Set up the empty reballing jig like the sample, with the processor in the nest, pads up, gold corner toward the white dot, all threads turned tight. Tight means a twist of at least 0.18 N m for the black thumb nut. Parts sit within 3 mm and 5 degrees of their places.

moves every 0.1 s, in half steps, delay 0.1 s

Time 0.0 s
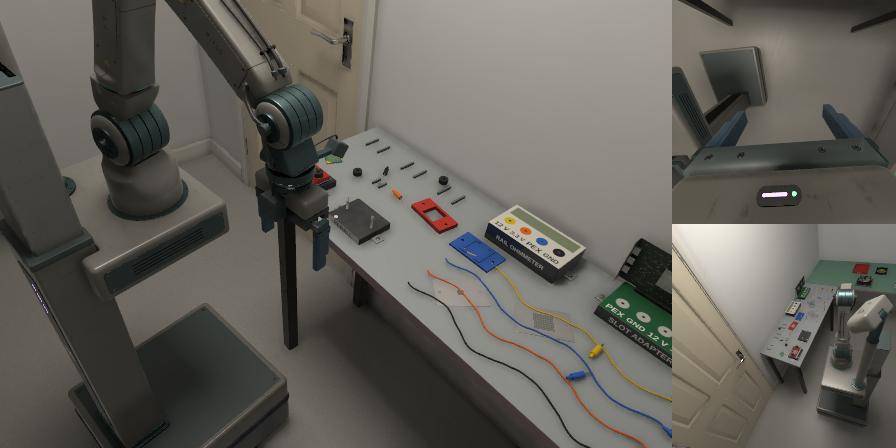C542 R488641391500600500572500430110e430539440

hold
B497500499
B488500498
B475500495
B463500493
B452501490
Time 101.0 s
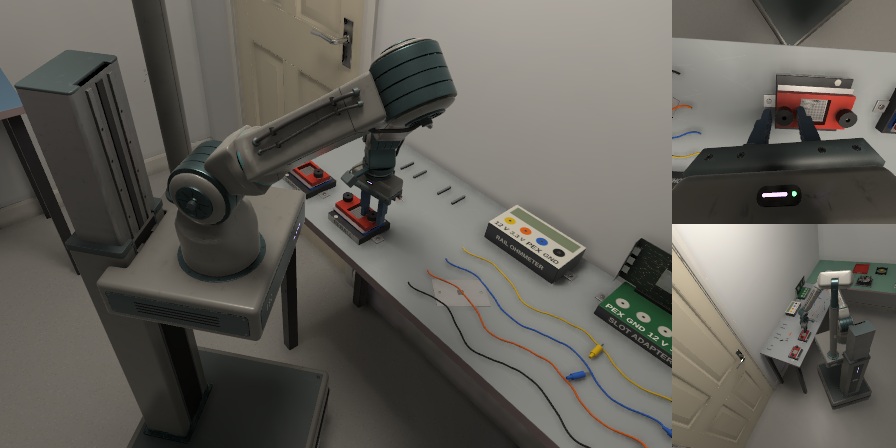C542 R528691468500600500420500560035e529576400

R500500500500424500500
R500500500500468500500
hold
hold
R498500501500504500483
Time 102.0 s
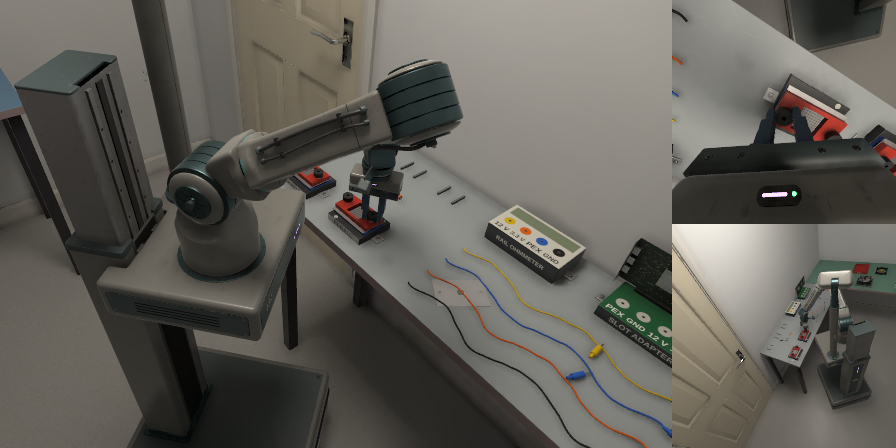C542 R529692467500600500408500540023e531579398

R500500500499626503500
R500500500499626503504
R500500500499626503500
R499500498500626500500e481470531
R501500497498626501500
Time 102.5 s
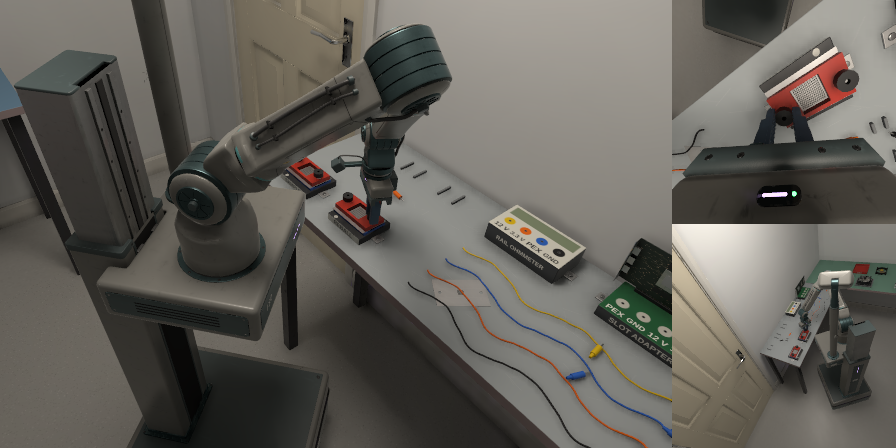C542 R528692468500600500494500600023e526571405

R501500497498626501500
R501500497498626501500
R500500496499626503500
R500500496499626503500
R498500496499628503500e476476539
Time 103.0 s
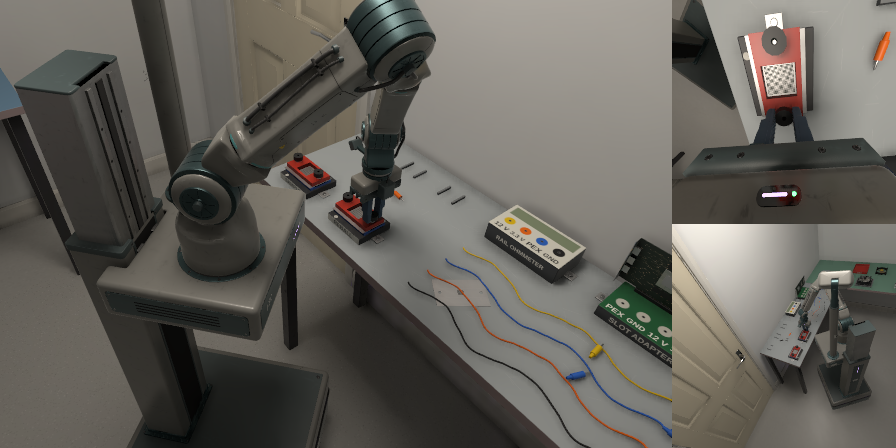C542 R529692468500600500586500551023e520563415

R498500496498626501500
R498500496499626503500
R498500495499626503500
R498500495499626503500e475488538
R498500495499626503500
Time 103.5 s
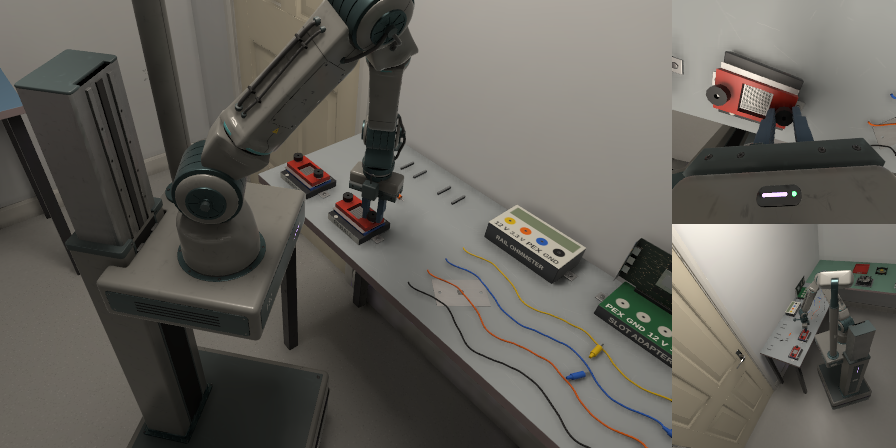C542 R529692468501600501584500446023e513557426

R498502495499626503500
R498502495499626503500
R498502495499626503500
R498502495499626503500
R498502496499626503500e482496528
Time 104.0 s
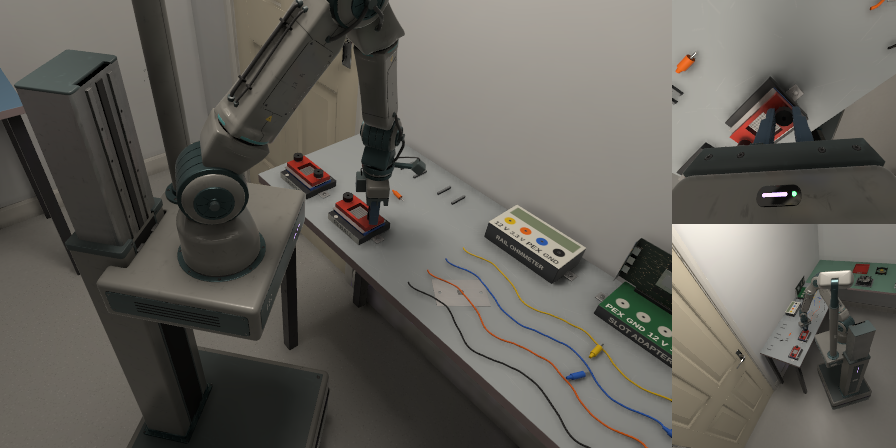C542 R529692468501600500489501401023e507554436

R498502496499626503500
R498502496501626502500
R498502496500626500500
R500502496500626500500
R500502496500626500500
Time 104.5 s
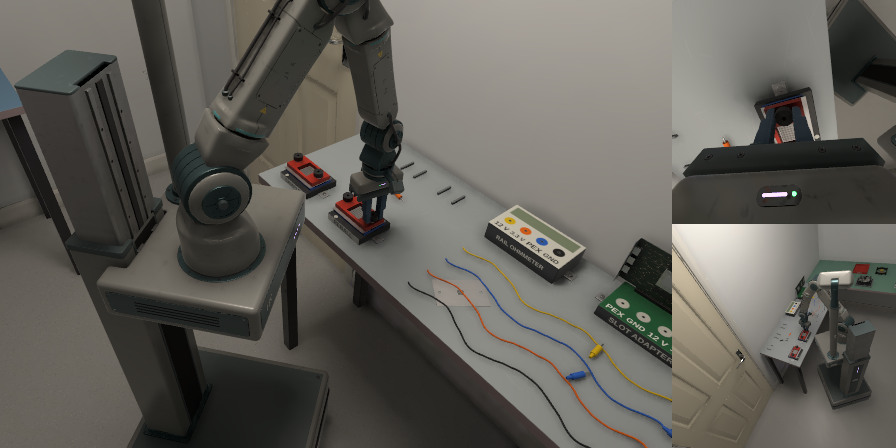C542 R529692468500600500406501465023e501553444

R500502496500626500500e482500532
R500502496500626500500
R502502495500618500500e473504543
R502500495500576500500
R502500495500532500500
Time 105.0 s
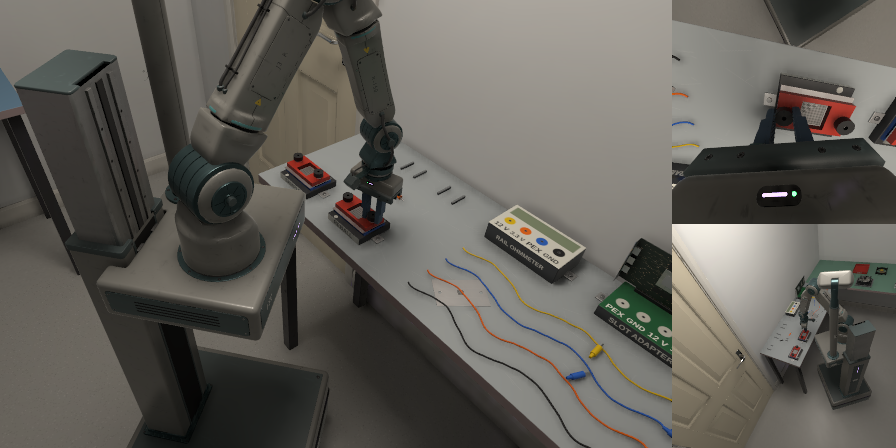C542 R528692468500600501426500567023e495553453

hold
hold
R502500495498496501512
R502500495498486501500
R502500495500448500500
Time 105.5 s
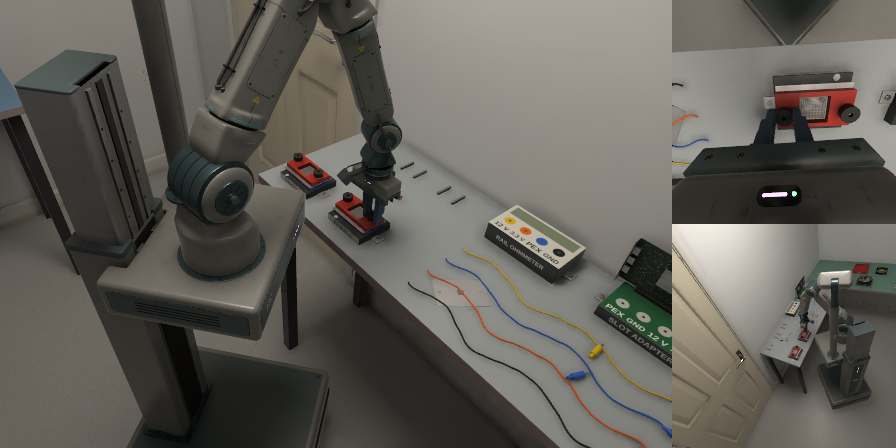C542 R528692468500600500435500576023e494553456

R502500495500408500500
R502500495500382500500
R500500500500374500500
R499500503500372500500
R499500503500374500500
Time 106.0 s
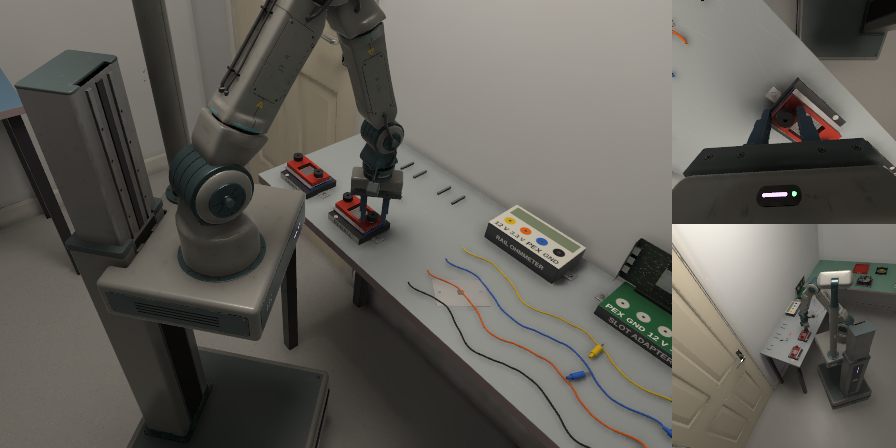C542 R529692467500600500400500500035e498553450

R498500501500374500500
R498500501500374500500
R498500501500374500500e528504461
R500500500500376500500
R500500500500376500500
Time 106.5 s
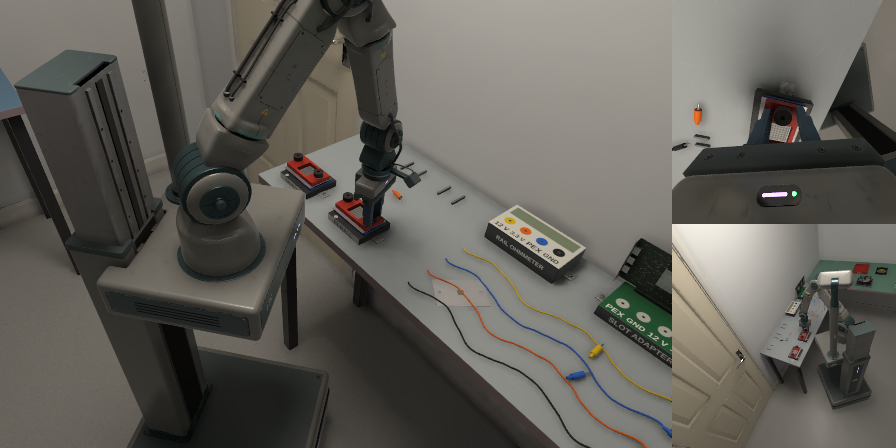C542 R528692468500600500456501410035e503553441

R500500500500376500500
R500500500500376500500
R499500498498376501500
R500500500500374500500
R500500500500374500500
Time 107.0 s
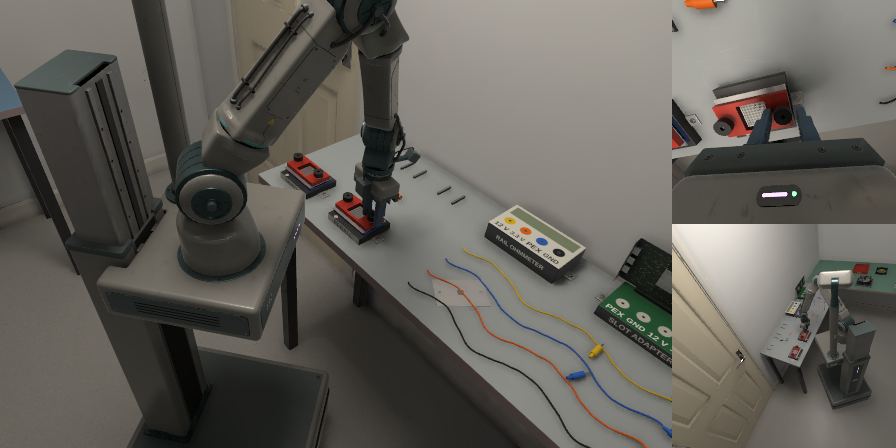C542 R528692468500600500560500420035e509555432

R499500498500376500500
R498500501500376500500e530522454
R498500501500374500500
R502500499500374500500
R500500500500374500500
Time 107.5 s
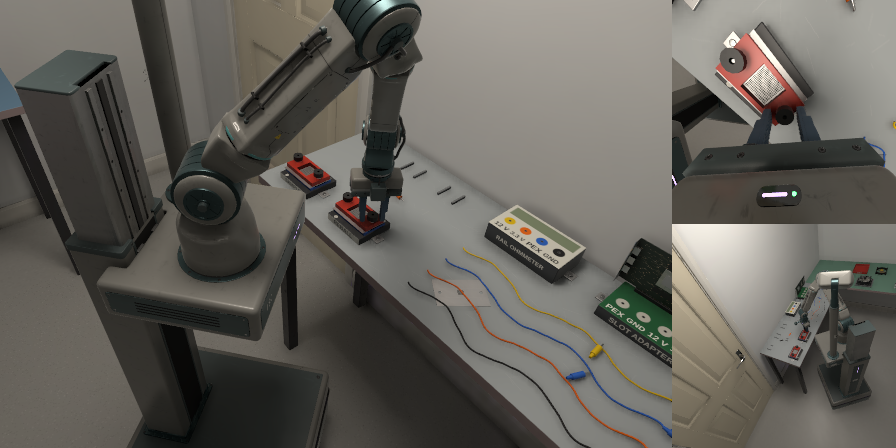C542 R528692468500600499598500518035e516560421

R498500501500376500500
R500500500502376499500
R500500500502374499500
R500500500500374500500e528534459
R500500500500374500500
